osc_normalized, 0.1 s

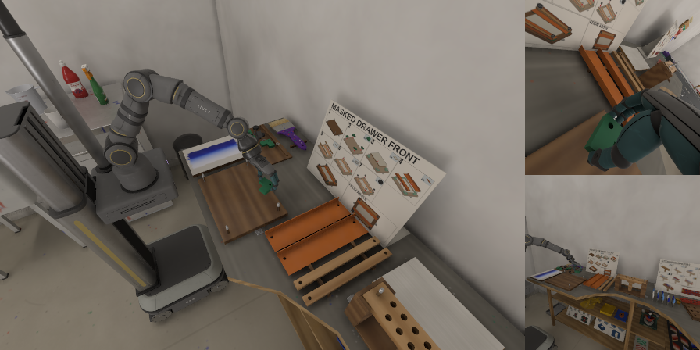R 477 -324 97, 0 0 -100, 32 -95 0, 48, tips 13 8 105, 18 68 105, 3 69 105. Base. Camera 232 -836 703, 29 65 -71, 89 -45 -5

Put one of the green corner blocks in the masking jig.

[-0.039, -0.068, -0.002, 0.004, 0.001, -0.069, 0.19, 0.000, 0.000, 0.000, 0.000, 0.000, 0.000, 0.000, 0.000, 0.000, 0.000, 0.000, 0.000]
